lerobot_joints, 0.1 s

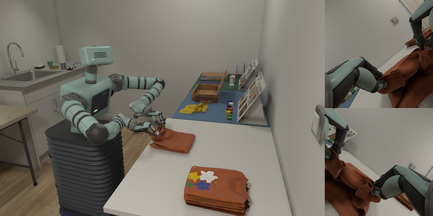R joints 82 52 -87 136 31 -113 148, 500 -63 75, 58 19 -79, 81 0 59, 0, tips 13 30 105, 18 41 105, 4 39 105. L joints 85 55 -91 137 30 -110 149, 501 74 75, 58 -20 -79, -81 1 -59, 0, tips 14 -28 105, 18 -41 105, 3 -38 105. Torso joints 156. Base. Camera 957 -1186 690, -32 88 -35, 94 33 -3
{"right_j1.pos": 82.5, "right_j2.pos": 51.6, "right_j3.pos": -87.4, "right_j4.pos": 136.1, "right_j5.pos": 31.1, "right_j6.pos": -113.2, "right_j7.pos": 147.9, "right_grip.pos": 0, "right_thumb_x.pos": 13.3, "right_thumb_y.pos": 30.2, "right_thumb_z.pos": 104.8, "right_index_x.pos": 18.0, "right_index_y.pos": 40.7, "right_index_z.pos": 105.0, "right_middle_x.pos": 4.1, "right_middle_y.pos": 39.1, "right_middle_z.pos": 105.2, "left_j1.pos": 85.1, "left_j2.pos": 54.6, "left_j3.pos": -90.7, "left_j4.pos": 137.1, "left_j5.pos": 29.6, "left_j6.pos": -109.8, "left_j7.pos": 149.0, "left_grip.pos": 0, "left_thumb_x.pos": 13.7, "left_thumb_y.pos": -27.8, "left_thumb_z.pos": 104.6, "left_index_x.pos": 17.9, "left_index_y.pos": -40.7, "left_index_z.pos": 105.0, "left_middle_x.pos": 2.9, "left_middle_y.pos": -37.6, "left_middle_z.pos": 105.0, "t1.pos": 156.1, "forward.pos": 0.0, "left.pos": 0.0, "turn_left.pos": 0.0}

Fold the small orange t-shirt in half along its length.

{"right_j1.pos": 80.3, "right_j2.pos": 51.1, "right_j3.pos": -89.0, "right_j4.pos": 136.3, "right_j5.pos": 26.2, "right_j6.pos": -115.1, "right_j7.pos": 148.9, "right_grip.pos": 0, "right_thumb_x.pos": 16.4, "right_thumb_y.pos": 61.1, "right_thumb_z.pos": 89.7, "right_index_x.pos": 15.0, "right_index_y.pos": 20.7, "right_index_z.pos": 93.7, "right_middle_x.pos": 4.2, "right_middle_y.pos": 29.6, "right_middle_z.pos": 99.6, "left_j1.pos": 82.9, "left_j2.pos": 53.7, "left_j3.pos": -92.0, "left_j4.pos": 136.9, "left_j5.pos": 25.0, "left_j6.pos": -112.2, "left_j7.pos": 150.1, "left_grip.pos": 0, "left_thumb_x.pos": 16.4, "left_thumb_y.pos": -58.3, "left_thumb_z.pos": 90.4, "left_index_x.pos": 14.9, "left_index_y.pos": -19.4, "left_index_z.pos": 93.6, "left_middle_x.pos": 5.1, "left_middle_y.pos": -27.9, "left_middle_z.pos": 98.9, "t1.pos": 156.1, "forward.pos": -0.1, "left.pos": 0.0, "turn_left.pos": 0.0}
